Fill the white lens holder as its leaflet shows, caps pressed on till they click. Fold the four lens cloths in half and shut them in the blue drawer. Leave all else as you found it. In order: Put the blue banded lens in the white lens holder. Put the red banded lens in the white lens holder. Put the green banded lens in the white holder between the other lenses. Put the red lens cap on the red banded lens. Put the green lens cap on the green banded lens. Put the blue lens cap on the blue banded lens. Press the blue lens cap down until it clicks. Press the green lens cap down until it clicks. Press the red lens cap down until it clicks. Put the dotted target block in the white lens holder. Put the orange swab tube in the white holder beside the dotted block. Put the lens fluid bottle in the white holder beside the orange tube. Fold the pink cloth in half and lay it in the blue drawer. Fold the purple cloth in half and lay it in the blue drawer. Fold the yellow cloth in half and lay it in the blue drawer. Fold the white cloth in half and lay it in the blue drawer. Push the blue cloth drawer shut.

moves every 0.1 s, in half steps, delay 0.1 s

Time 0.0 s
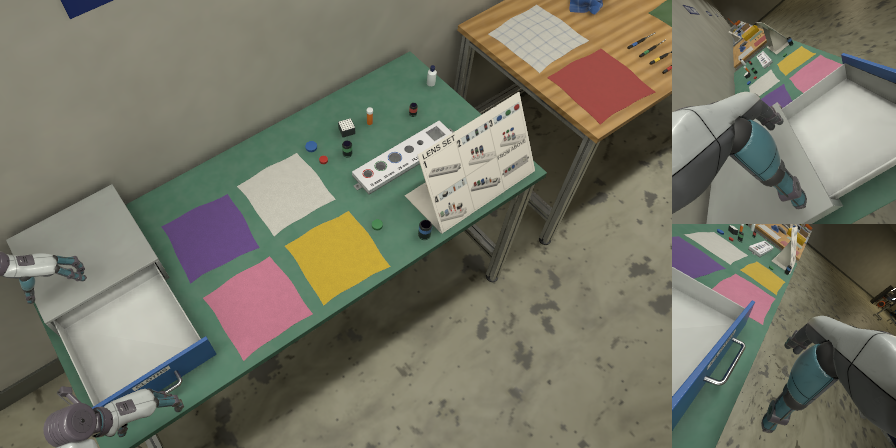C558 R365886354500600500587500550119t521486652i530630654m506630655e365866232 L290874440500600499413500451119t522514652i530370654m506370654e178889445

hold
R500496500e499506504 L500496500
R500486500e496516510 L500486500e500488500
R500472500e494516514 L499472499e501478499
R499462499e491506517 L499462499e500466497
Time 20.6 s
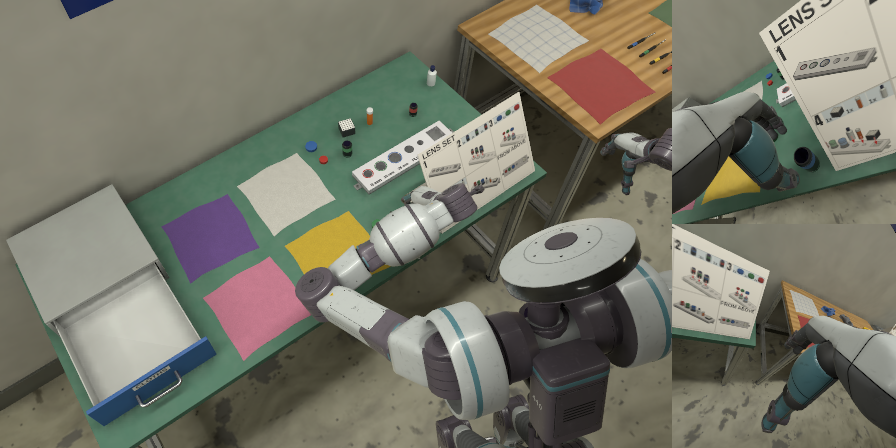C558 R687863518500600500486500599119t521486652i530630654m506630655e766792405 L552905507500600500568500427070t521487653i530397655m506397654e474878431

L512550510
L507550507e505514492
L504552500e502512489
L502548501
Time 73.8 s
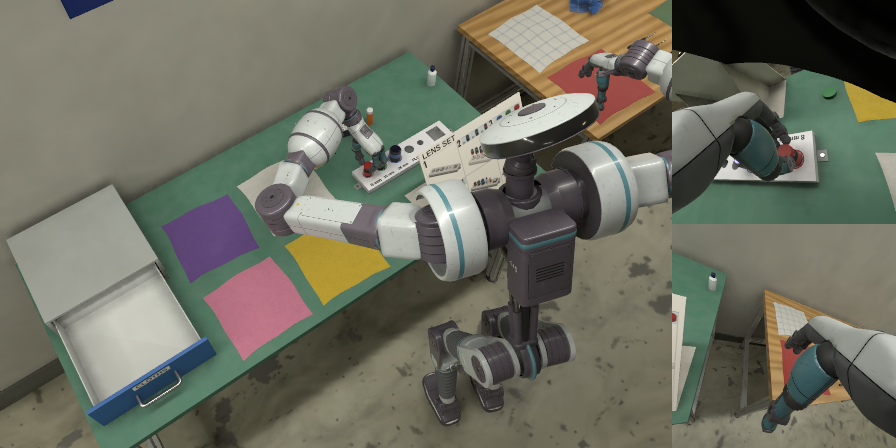C558 R688864598500600500487500599119t521486652i530630654m506630655e766792485 L510914569500600500416500554022t522465653i530423654m506423654e446857487

L500506500
L500506500
L500504500
L500504500
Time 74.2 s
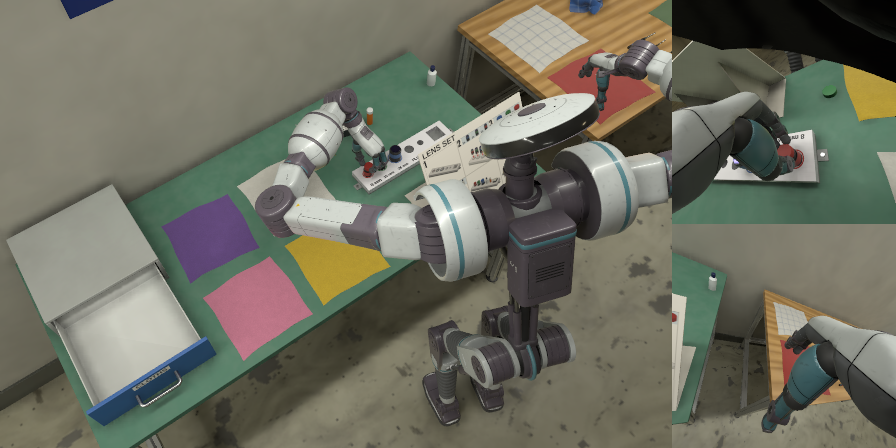C558 R688863598500600500487500599119t521486652i530630654m506630655e766792485 L510915568500600501416500554022t522465653i530423654m506423654e446858486

L500506500
hold
L500500500
hold
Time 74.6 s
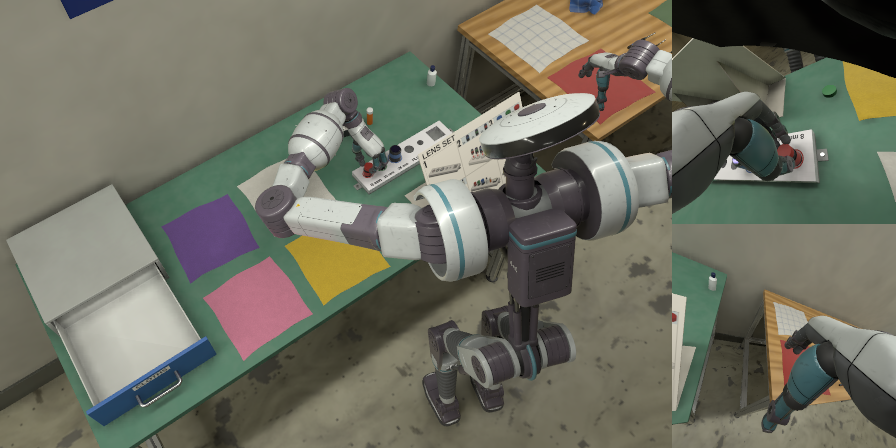C558 R688863598500600500487500599119t521486652i530630654m506630655e766792485 L510916568500600501416500554022t522465653i530423654m506423654e446858486

hold
hold
hold
hold
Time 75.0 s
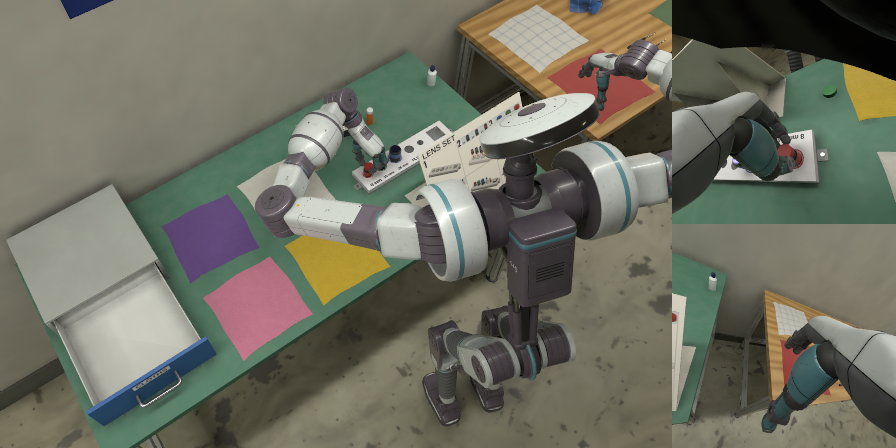C558 R688864598500600500487500599119t521486652i530630654m506630655e766792485 L510916568500600501416500554022t522465653i530423654m506423654e446858486

hold
L497502501t501481494i499511496m500507497
L497500501498498499500t501479494i499512496m500508497
L497500501
hold
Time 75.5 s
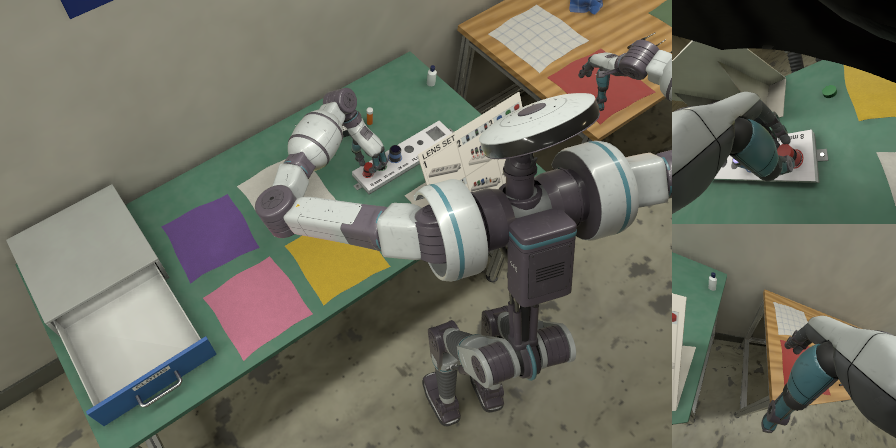C558 R688864598500600500487500599119t521486652i530630654m506630655e766792485 L510915568500600500415500553021t521464653i530423654m505423654e446858486

L497502501499500502500
hold
hold
hold
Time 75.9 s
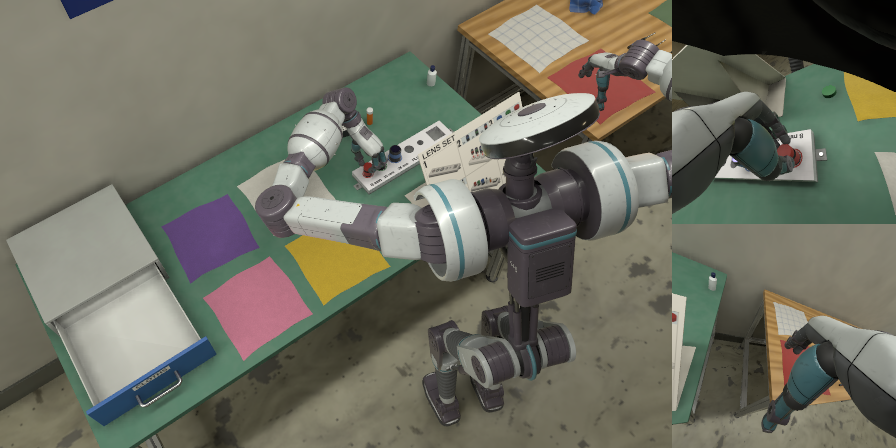C558 R688864598500600500487500599119t521486652i530630654m506630655e766792485 L509916569500600500415500553021t521464653i530423654m505423654e446858486

hold
L501502498
hold
L500502500
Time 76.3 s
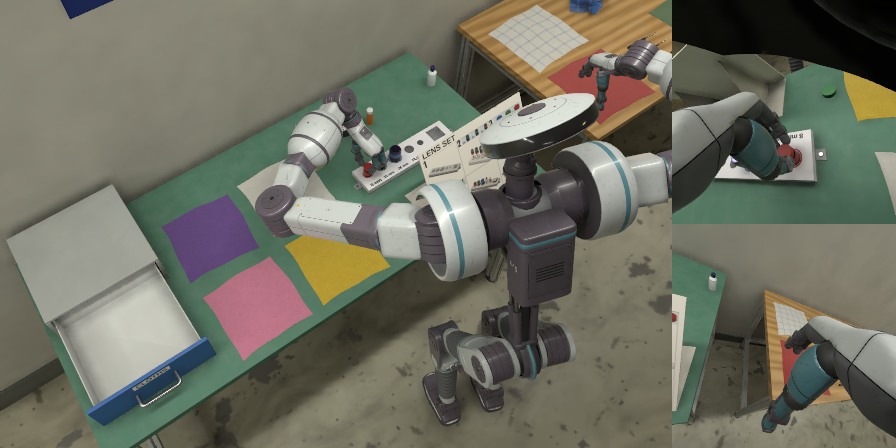C558 R688863598500600500487500599119t521486652i530630654m506630655e766792485 L509916568500600500415500553021t521464653i530423654m505423654e446858486

L499502502
L502504501
hold
L501510498t502485495i500510497
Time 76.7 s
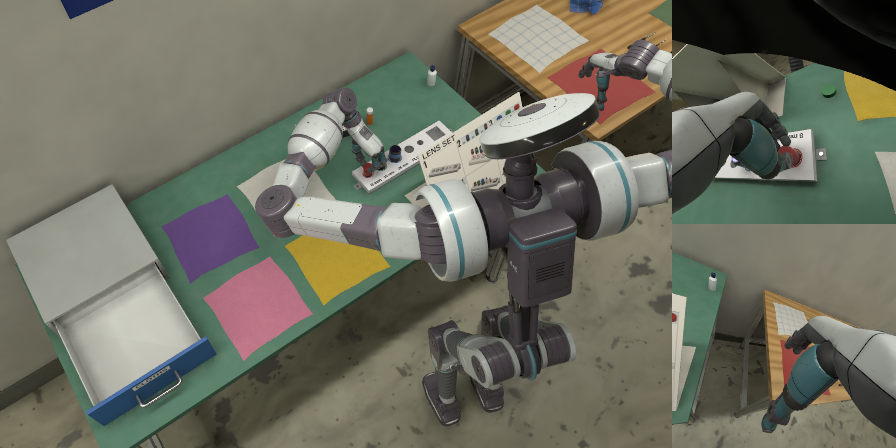C558 R688863598500600500487500599119t521486652i530630654m506630655e766792485 L509916569500600500415500553011t521458651i530426653m505426653e446858486

L500512500m501506498
L499500502500500500500
L500500500
hold
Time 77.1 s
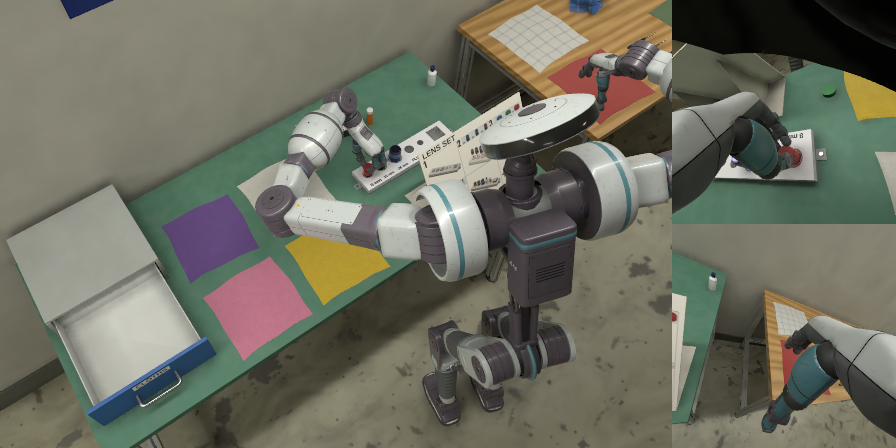C558 R688864598500600500487500599119t521486652i530630654m506630655e766792485 L509916569499600500415499553011t521458652i530427653m506426654e446858486

hold
Lt502484495i499510497m500506498
hold
L500502500498500499500t502486496i499509497
Lt501494498i500503499m500502499
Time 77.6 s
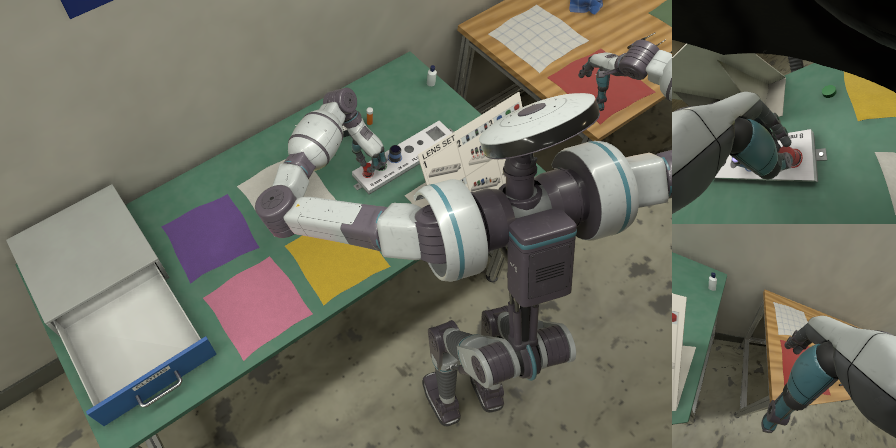C558 R688863598500600500487500599119t521486652i530630654m506630655e766792485 L509916568499600500415499553011t521458652i530428653m505427654e446858486

Lt501500500i500499500m500499500
Lt500501500
Li500499500m500498500
Lt500501500i500499500
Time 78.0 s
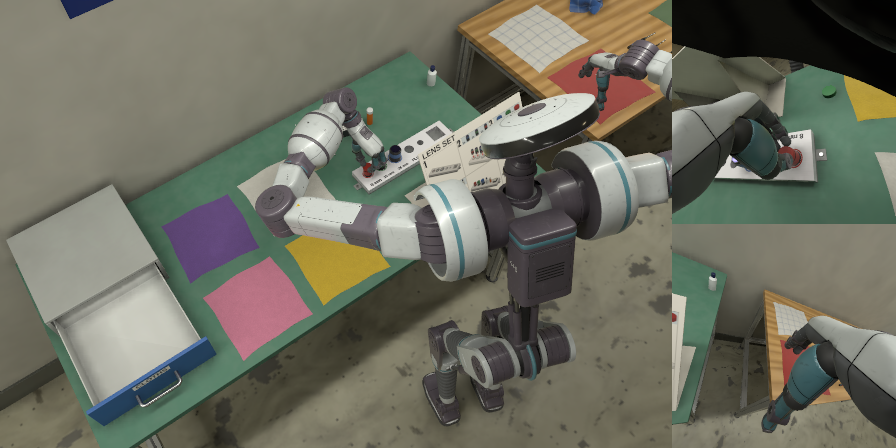C558 R688863598500600500487500599119t521486652i530630654m506630655e766792485 L509916568499600500415500553013t521459652i530426654m505426654e446858486

Lt500503500i500497500m500497500
Lt500508500i500492500m500492500
Lt501515501i500489500m500489500
Lt501520502i500487501m500487501
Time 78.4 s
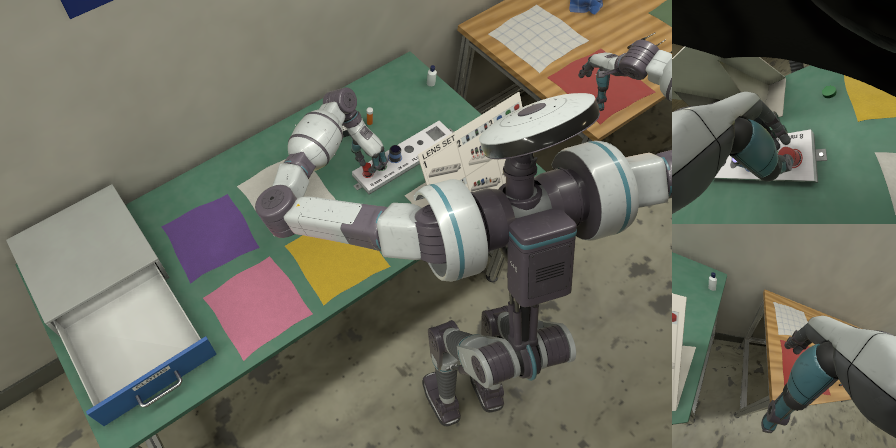C558 R688864598500600500487500599119t521486652i530630654m506630655e766792485 L509916568499600500415500553022t521463651i530421654m505420654e446858486

Lt501518501
Lt500506501i500495501
Lt500498500i500498500
Lt500495500
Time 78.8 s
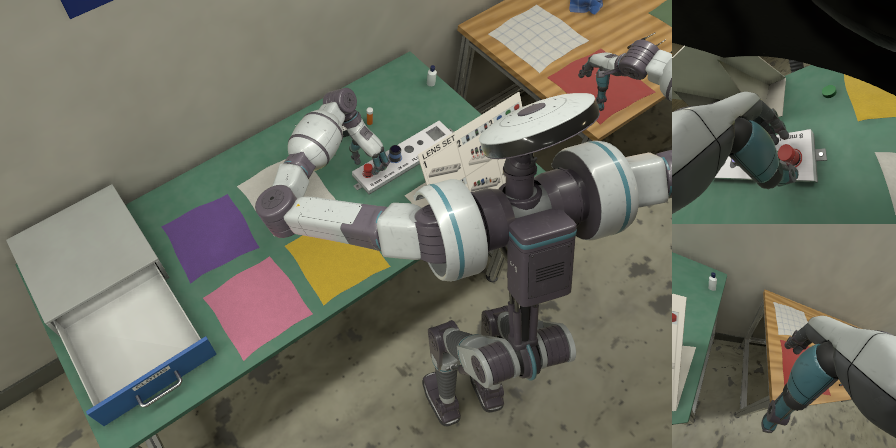C558 R688863598500600500487500599119t521486652i530630654m506630655e766792485 L509916568500600500415500553050t522480653i530410655m505409655e446858486

hold
hold
L500492500t500501500i500498500m500498500
L500482500501502498500t500504500i500495500m500495500
L499470497t500505500i500494500m500494500
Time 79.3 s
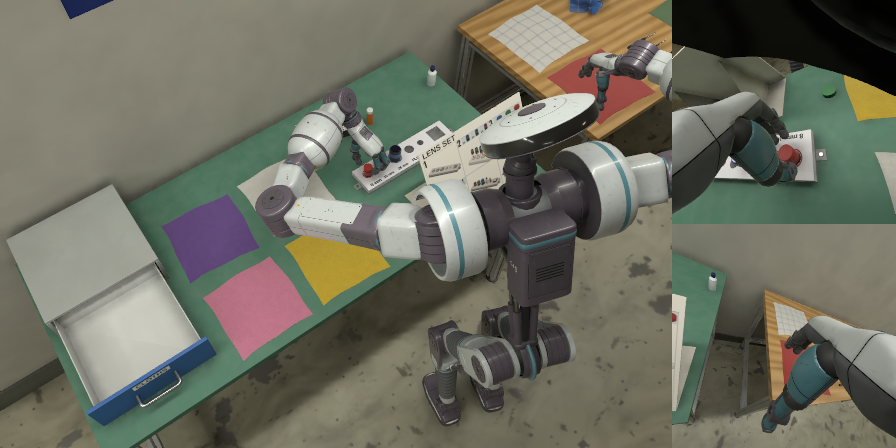C558 R688864598500600500487500599119t521486652i530630654m506630655e766792485 L509915568500600500415500553047t522476653i530409654m505409655e446858486

L499468490
L501478477500498500500
L503492462500496500500
L506500442500494500500t500501500
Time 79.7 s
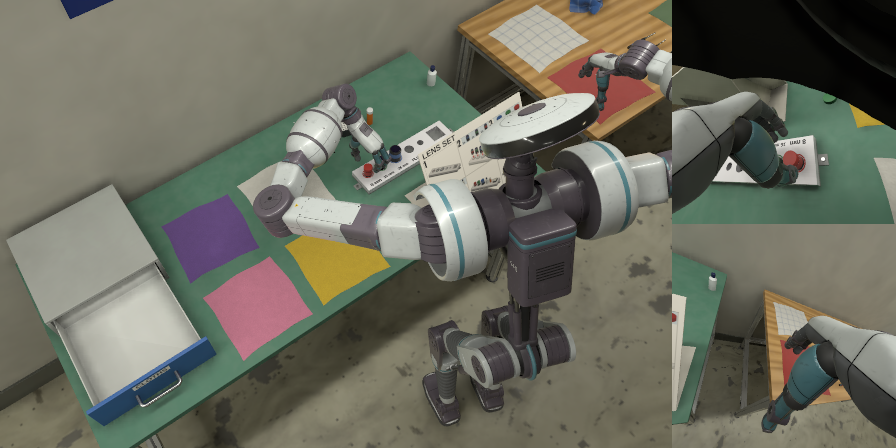C558 R688864598500600500487500599119t521486652i530630654m506630655e766792485 L509910566500600500416500554057t522480653i530403654m505403655e445856485

L510500428498494499500e473488438
L510500421498494499500e472484432
L511502419498494499500e473484431
L510504424499494497500
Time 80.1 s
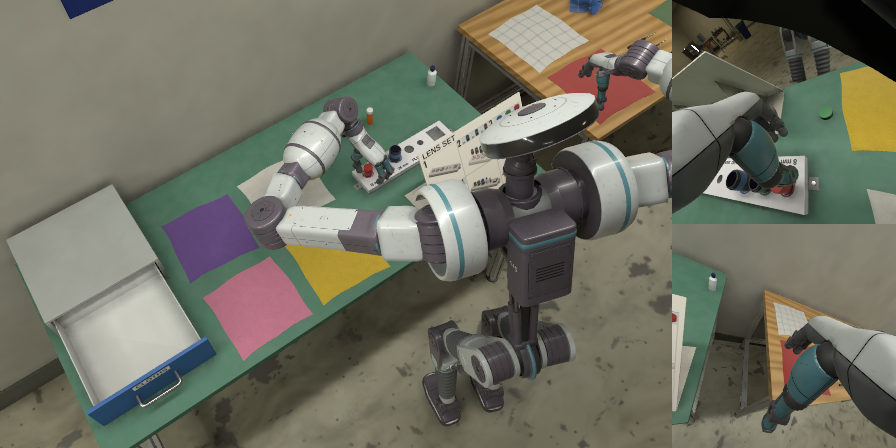C558 R688863598500600500487500599119t521486652i530630654m506630655e766791485 L511909553500600500413500550058t522481653i530403654m505403655e440854473

L509506430499496497500
L508512432499496497500
L507520429498496499500
L506526430498496499500
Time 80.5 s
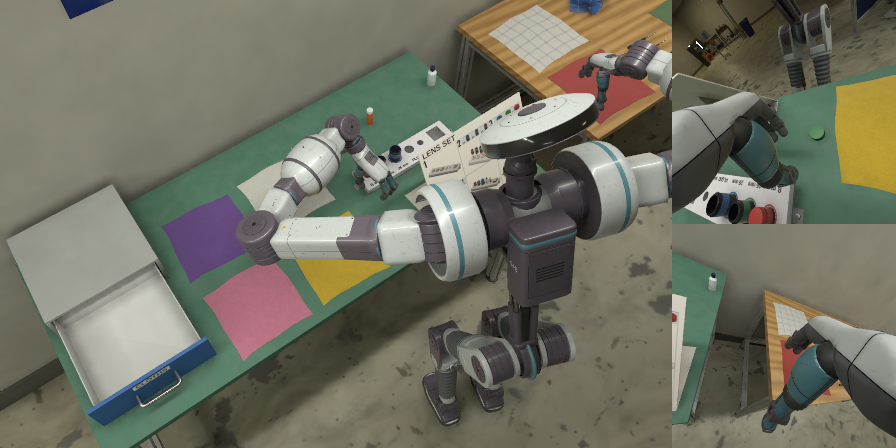C558 R688863598500600500487500599119t521486652i530630654m506630655e766791485 L513911537500600500412500547058t522481653i530403654m505403655e435851459

L505532437498496499500
L505536447499496497500
L506538457
L504542472
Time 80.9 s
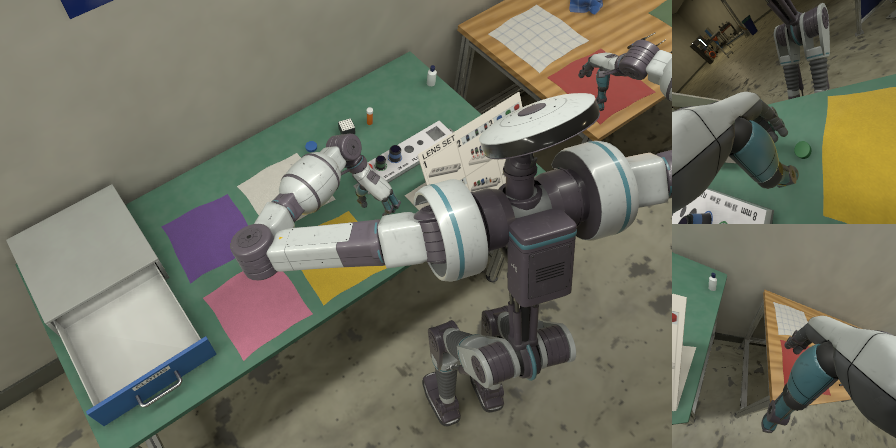C558 R688863598500600500487500599119t521486652i530630654m506630655e766791485 L514917524501600500410501544058t522481653i530403654m505403655e433849448

L503544481e499502490
L501534491
L500522496
L501510498
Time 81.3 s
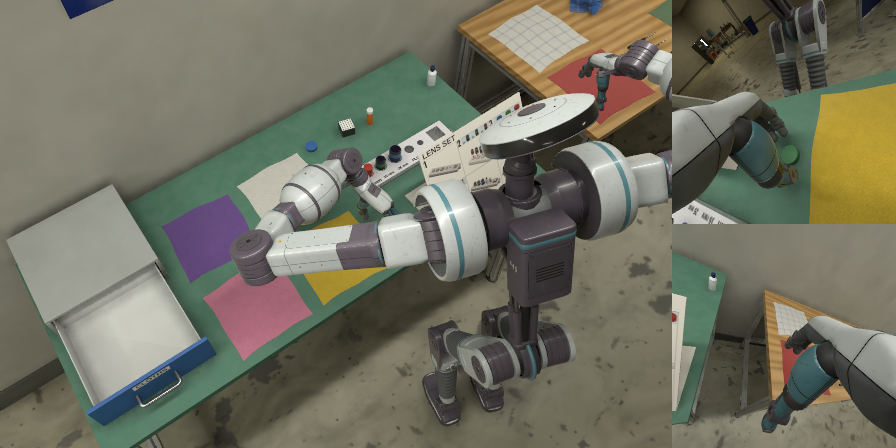C558 R688864598500600500487500599119t521486652i530630654m506630655e766792485 L515925519501600500410501544058t522481653i530403654m505403655e433850445

hold
hold
hold
L500502500500498500500
L500504500
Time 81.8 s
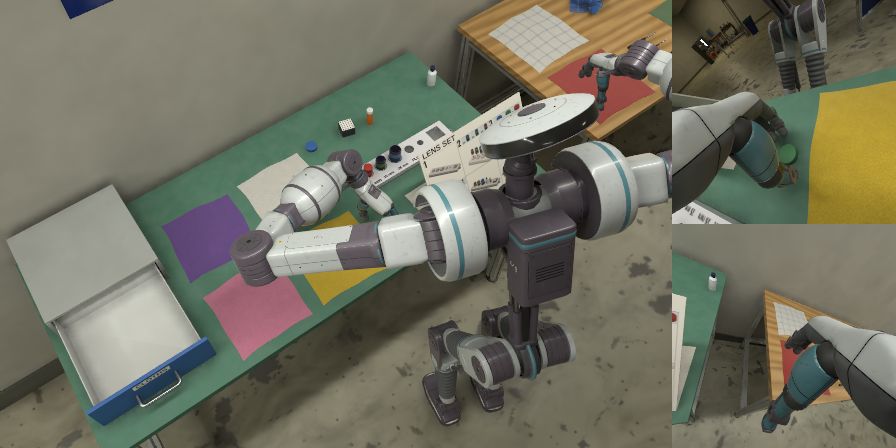C558 R688864598500600500487500599119t521486652i530630654m506630655e766792485 L515927519501600500410501544058t522481653i530403654m505403655e433850445

L501506498
L503506499
L502506501499500502500
L500504500
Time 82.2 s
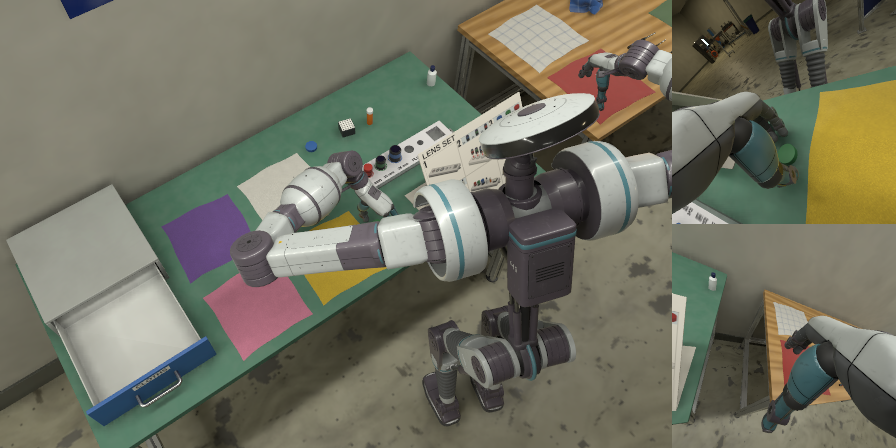C558 R688863598500600500487500599119t521486652i530630654m506630655e766792485 L515928519501600500410501543058t522481653i530403654m505403655e433850445

L500504500
L500506500
L500506500
L500506500
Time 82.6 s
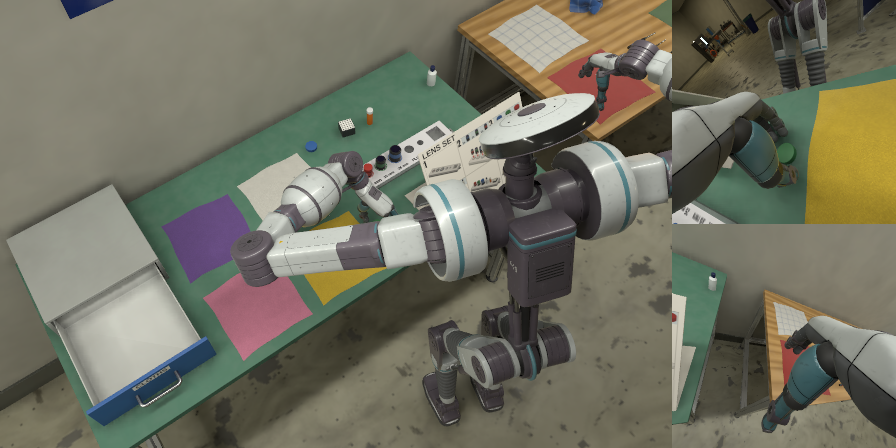C558 R688864598500600500487500599119t521486652i530630654m506630655e766792485 L515929519501600499410501543058t522481653i530403654m505403655e433851445

hold
L500504500
L499506502
L500506500
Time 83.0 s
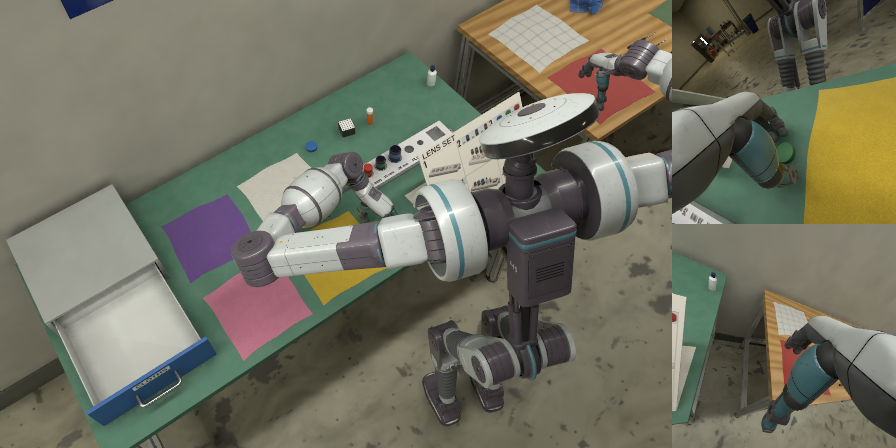C558 R688864598500600500487500599119t521486652i530630654m506630655e766792485 L515930519501600499410501543058t522481653i530403654m505403655e434851445

L500500500
Lm501500500
hold
hold
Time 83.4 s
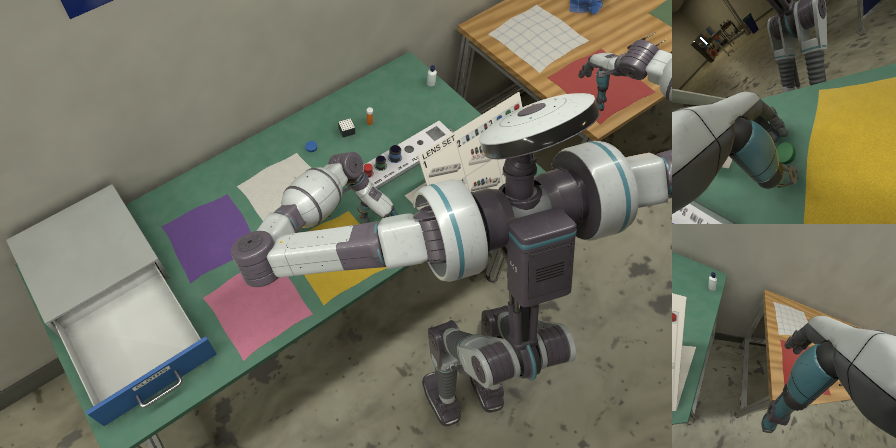C558 R688864598500600500487500599119t521486652i530630654m506630655e766792485 L515930519501600499410501543058t522481653i530403654m506403655e434851445

hold
hold
L500502500m499500500
hold
L500504500
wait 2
Lt500496500i500503500m500503500
Lt500495500i500505500m500505500
hold
Lt500495500i500505500m500505500
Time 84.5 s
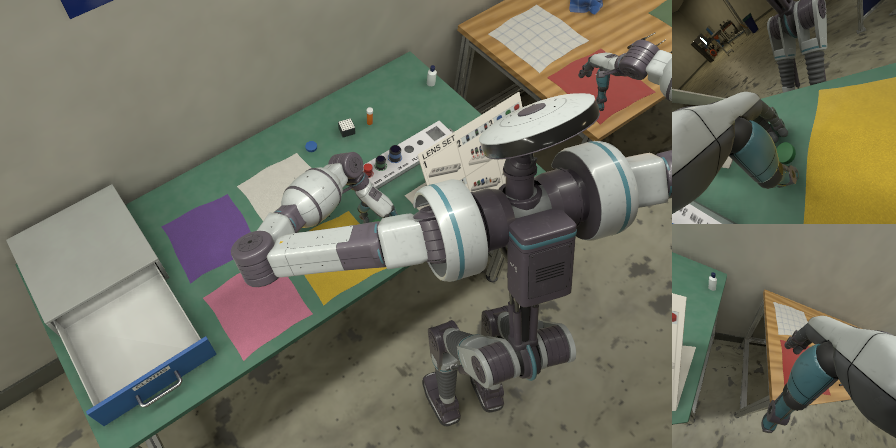C558 R688864598500600500487500599119t521486652i530630654m506630655e766792485 L515930519500600499410501543056t522481653i530405654m506405654e434852445

Lt500495500i500505500m500505500
Lm500505500
Lt500495500i500505500m500505500
Lt500495500i500505500m500505500
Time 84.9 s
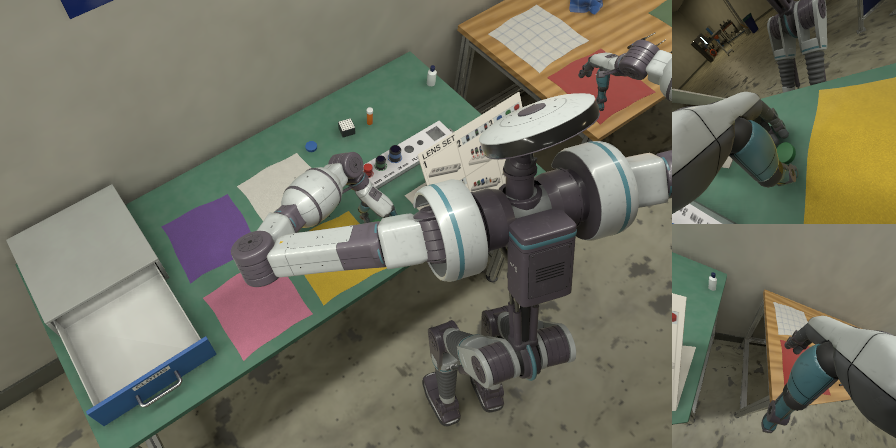C558 R688864598500600500487500599119t521486652i530630654m506630655e766792485 L516930519500600499410501543049t522479653i530408655m506412654e434852445

Lt500494500i500505500m500505500
Lt500494500i500506500m500505500
Lt500494500i500506500m500505500
Lt500493500i500507500m500505500
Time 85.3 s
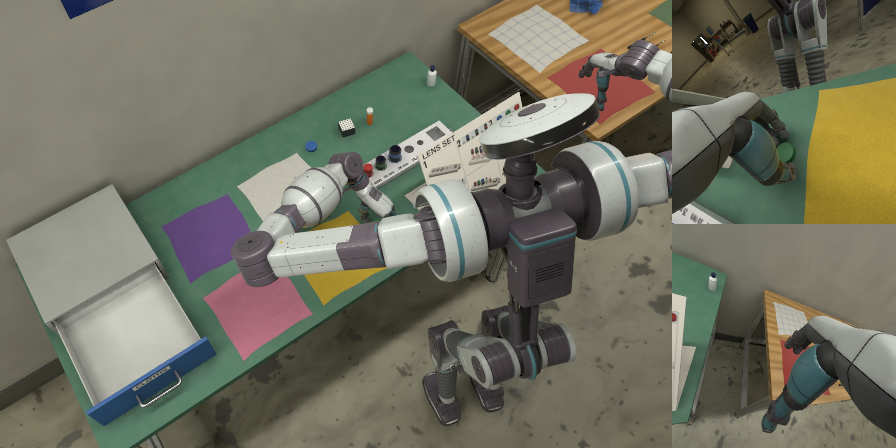C558 R688864598500600500487500599119t521486652i530630654m506630655e766792485 L516930519500600499410501543042t522476654i530411655m506418654e434852445

Lt500493499i500508499m500505500
Lt500493499i500509499m500505500
Lt500498500i500509499m500500499
Li500506500
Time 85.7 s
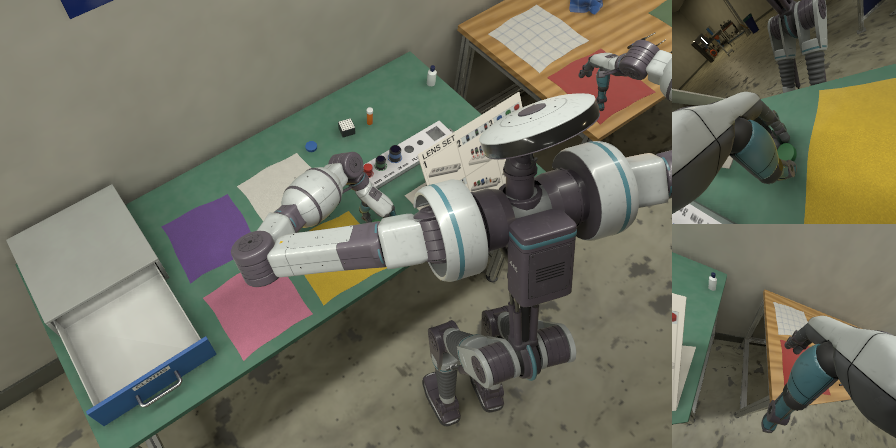C558 R688864598500600500487500599119t521486652i530630654m506630655e766792485 L516930519501600499410501543032t522472653i530418655m506422655e434852445

Lt500497499i500501499m500502499
Lt500492499i499502499m500505500
L497504501t500488497i499505498m500506499
Lt500487498
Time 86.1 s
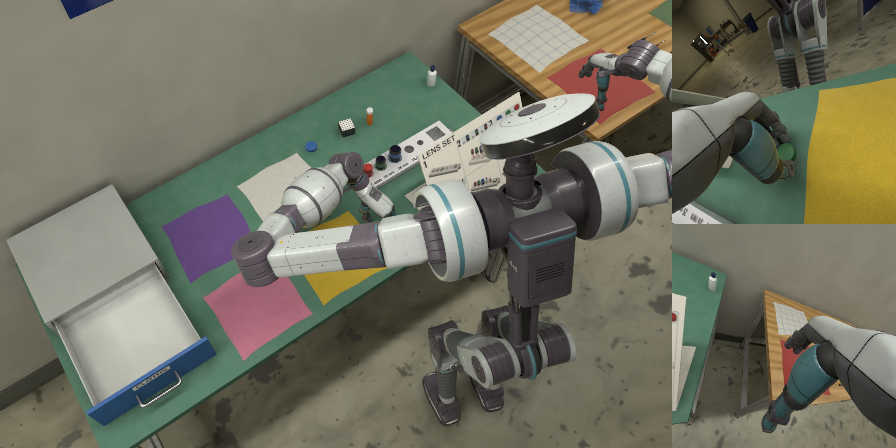C558 R688864598500600500487500599119t521486652i530630654m506630655e766792485 L516930519500600500410500543030t522472653i530420654m505422655e434852445

Li500507498m501506498
L500504500
hold
hold
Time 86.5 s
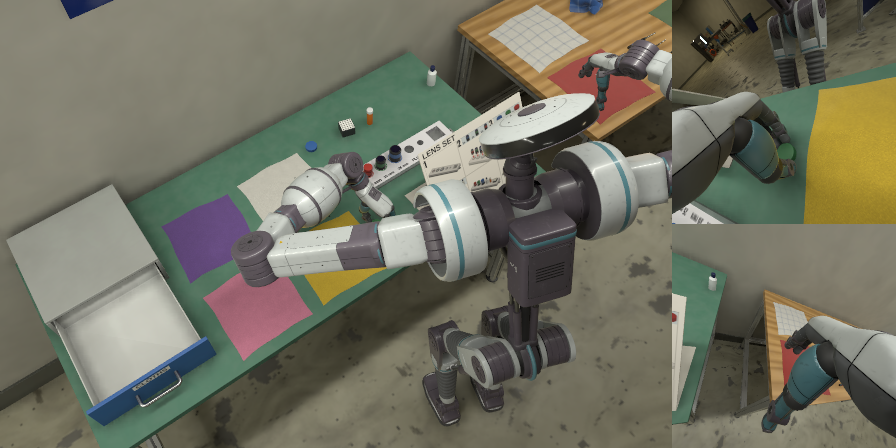C558 R688863598500600500487500599119t521486652i530630654m506630655e766792485 L515930519500600500410500543029t522471653i530421654m506422655e434851445

L500496500
L500486500
L501468503
L501454506
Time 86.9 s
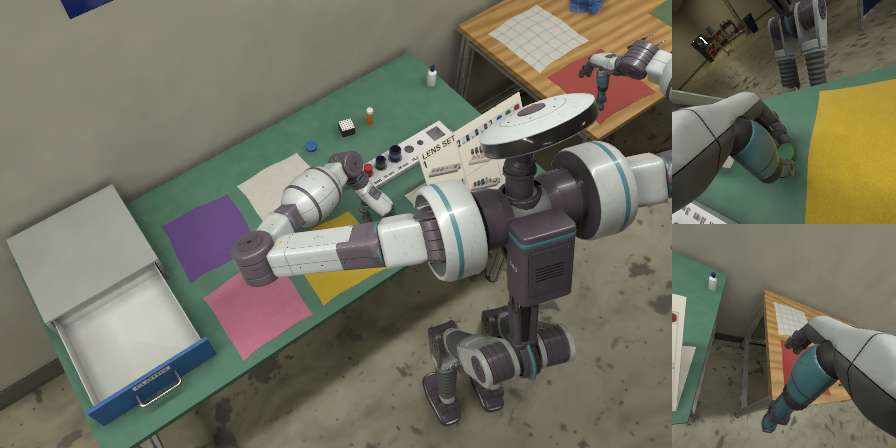C558 R688864598500600500487500599119t521486652i530630654m506630655e766792485 L515928519500600500410501543029t522471654i530421654m506423655e433851445

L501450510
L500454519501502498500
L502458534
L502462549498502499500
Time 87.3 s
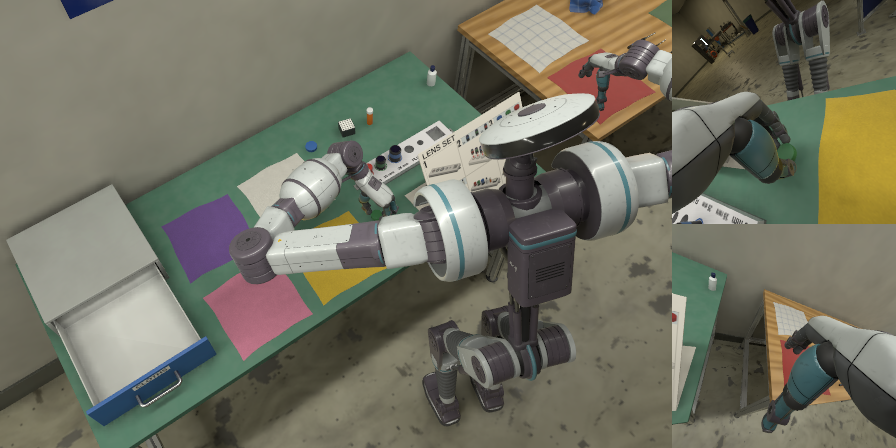C558 R688863598500600500487500599119t521486652i530630654m506630655e766792485 L516918522501600500410501544029t522471654i530421654m506423655e433849446

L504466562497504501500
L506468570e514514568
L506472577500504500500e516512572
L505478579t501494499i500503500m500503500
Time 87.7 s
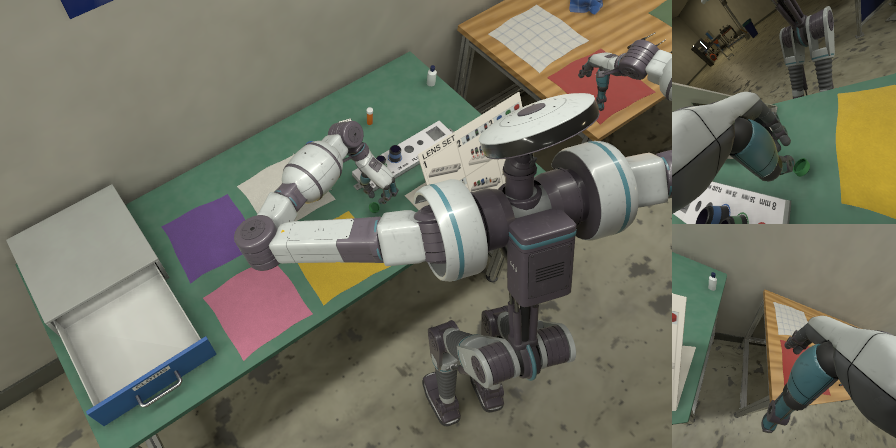C558 R688863598500600500487500599119t521486652i530630654m506630655e766792485 L516911535501600499411502545014t522461652i530426653m506428653e435852457

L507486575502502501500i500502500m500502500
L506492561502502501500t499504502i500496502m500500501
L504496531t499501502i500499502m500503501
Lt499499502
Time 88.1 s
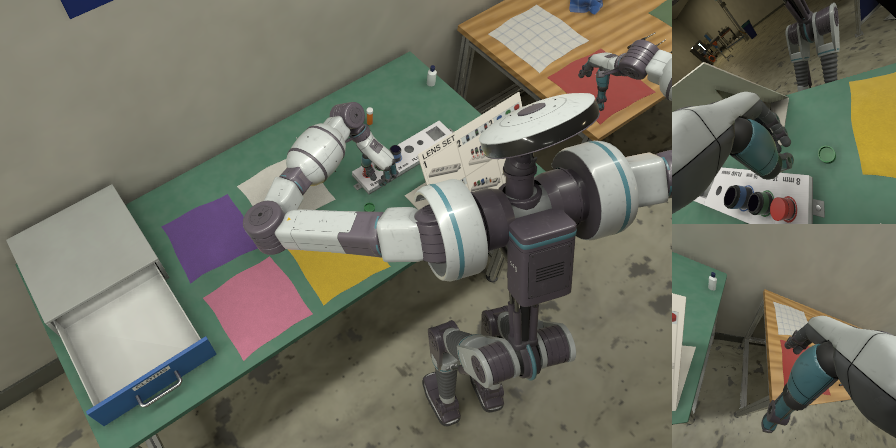C558 R688864598500600500487500599119t521486652i530630654m506630655e766792485 L518908549502600499412502547012t522460652i530426654m506429654e439855471

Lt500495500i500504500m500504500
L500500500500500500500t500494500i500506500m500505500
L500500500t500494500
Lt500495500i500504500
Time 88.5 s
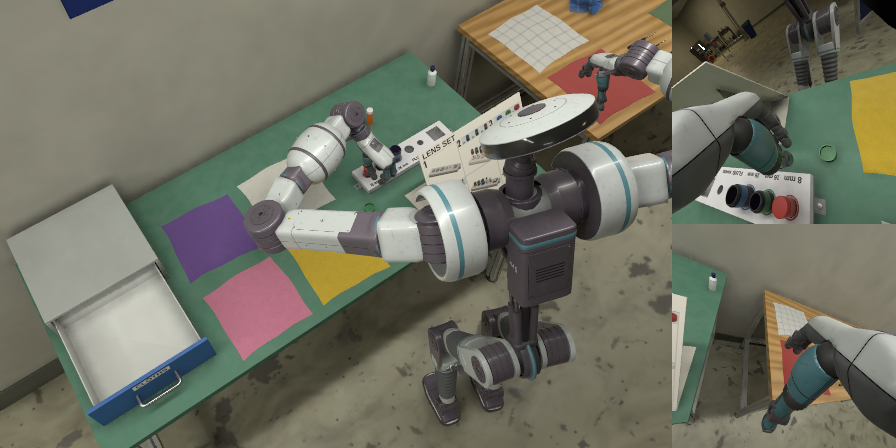C558 R688863598500600500487500599119t521486652i530630654m506630655e766792485 L518908549502600499412502547003t521455653i530430655m506434655e440855472

L500500500t500501501i500496502m500502498
Lt499519503i499476504m501511486
Lt500535503i496458502m502516463
Lt500549499i493452497m502511452
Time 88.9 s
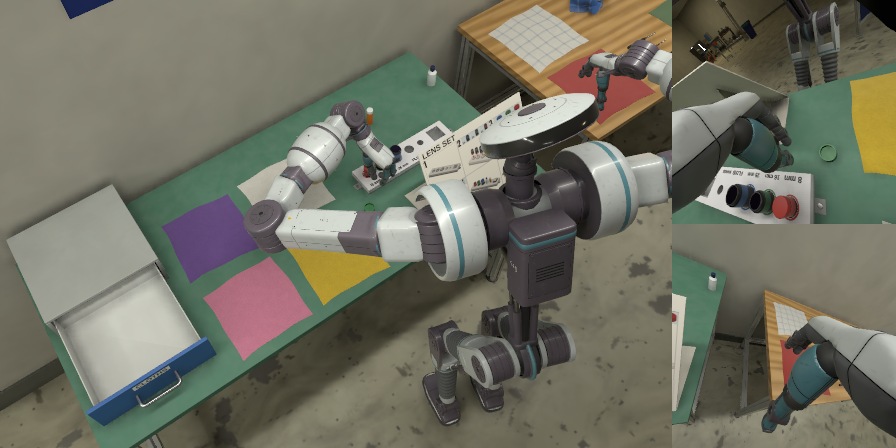C558 R688864598500600500487500599119t521486652i530630654m506630655e766792485 L518908550502600499412502547012t521463656i529417658m507443645e440855472

Lt501538497i493469496m501499456
Lt501525496i496480495m501494476
Lt500514497i498490498
Lt500509498m500498497
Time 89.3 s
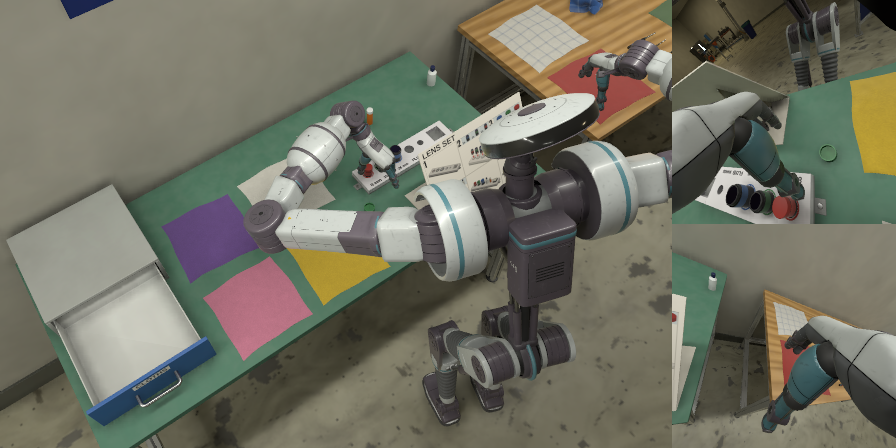C558 R688864598500600500487500599119t521486652i530630654m506630655e766792485 L518908550502600499412502547076t522507654i522375654m508447595e440855472

hold
Li500499500
Li500499500
hold
hold
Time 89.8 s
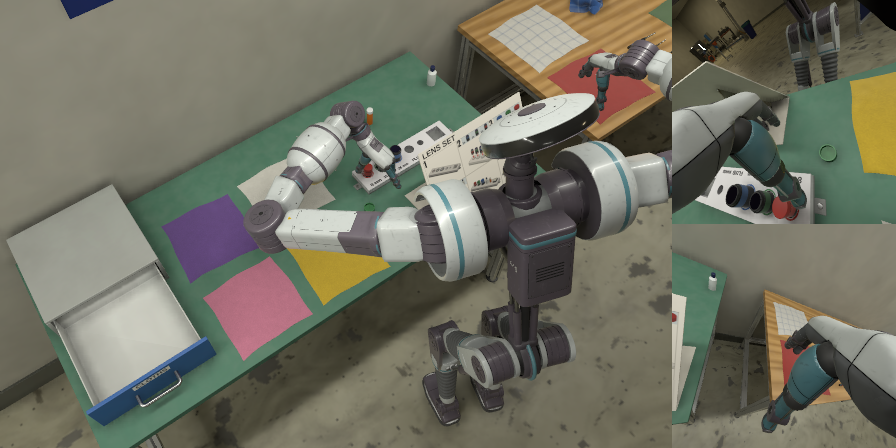C558 R688864598500600500487500599119t521486652i530630654m506630655e766792485 L518908549502600499412502547086t522514652i522370653m508446593e440855472

L497502493504500498500t500498501i500502501
L492504483508498495500t500494502i500505502
L485508467516496494500t500491502i500509502
L478510456523496491500t500489501i500510501
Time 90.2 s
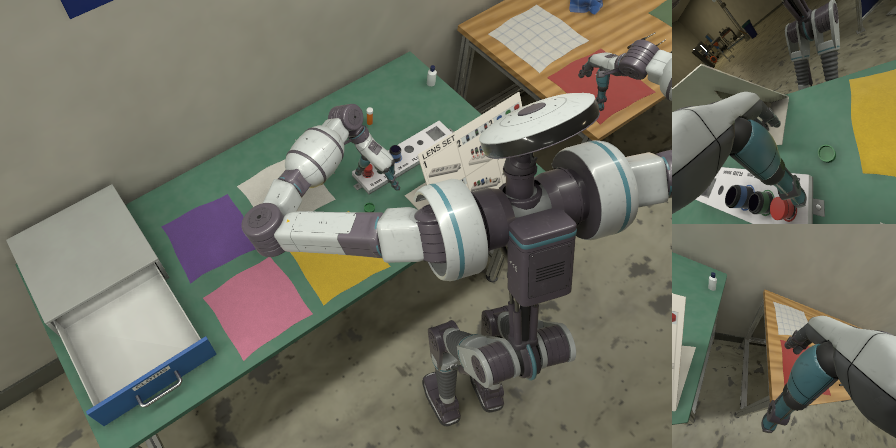C558 R688864598500600500487500599119t521486652i530630654m506630655e766792485 L517908548503600503411502546081t522511653i522374654m508446593e439855469

L476514452527494487500t500489500i500510500
L477516454531494484500t500491499i500510499
L482518465533494485500t500491500i500510500
L487518475535494486500t500491500i500510500
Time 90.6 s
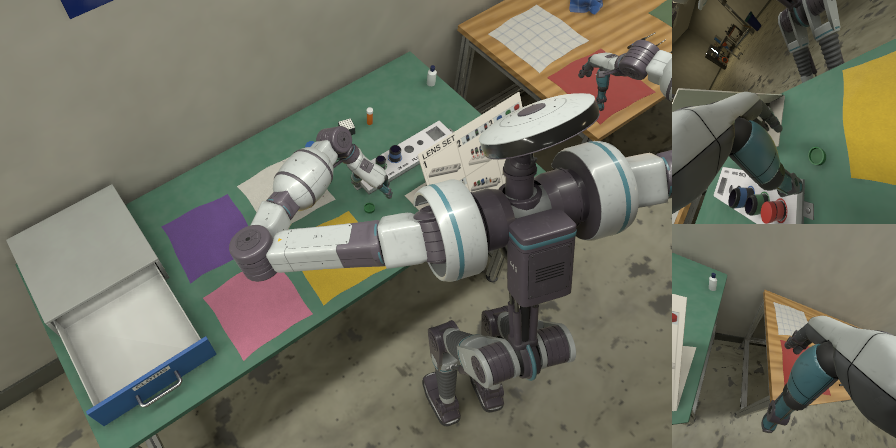C558 R688863598500600500486500599119t521486652i530630654m506630655e766792485 L512911539511597523410500543060t522497653i522388654m508446593e433849448

L490518482536492485500t499490500i499510500
L491518485534492484500t500490500i500505500
L490520486534492484500t500492500i500505500
L491524487536494485500t500497500i500504500
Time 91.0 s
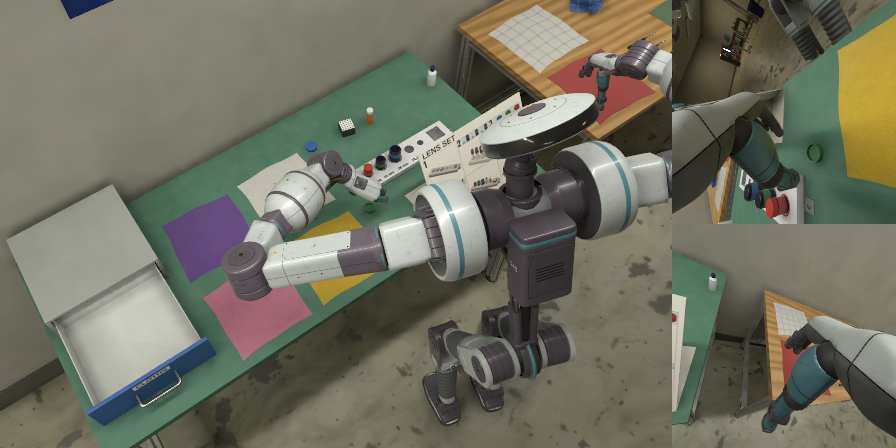C558 R688864598500600500487500599119t521486652i530630654m506630655e766792485 L511914537518587546407499538043t522485653i521398654m508446593e431840430

L495528490536494485500t500498500
L496532491535492486500i500504500m500500499
L497540493532494487500t500501500i500501500m500501500
L498546496528496489500t500499500m500500501
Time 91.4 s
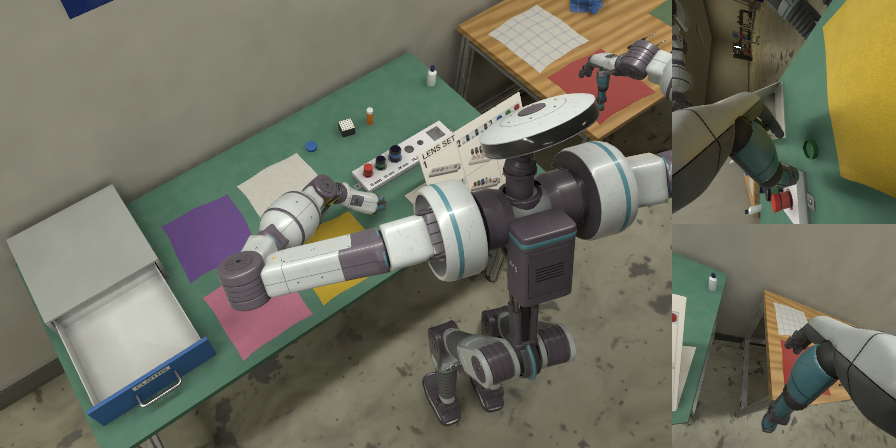C558 R688864598500600500486500599119t521486652i530630654m506630655e766792485 L510920535523571567406500533038t522483654i521403655m508446592e431832419

L498544499520498491500i500499500m500500501
L498534499513498494500
hold
L500506500
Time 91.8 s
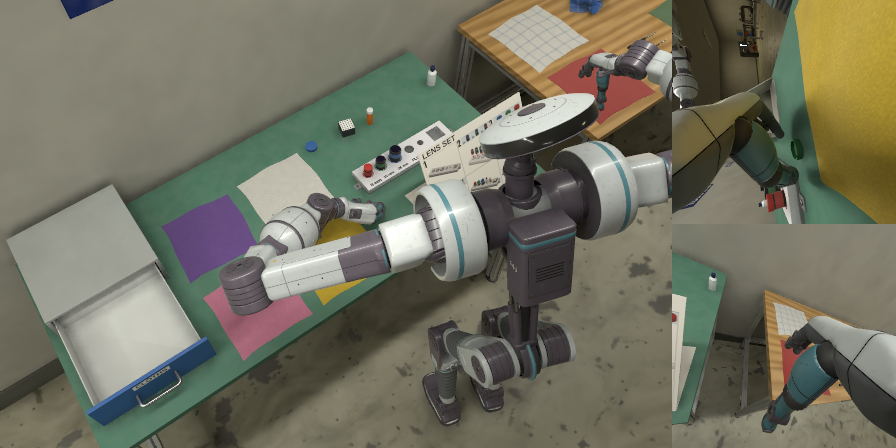C558 R688864598500600500487500599119t521486652i530630654m506630655e766792485 L509927535525560575405501531038t521482653i521402654m508446593e432835417

hold
hold
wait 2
L499504497
L499504497502502501500
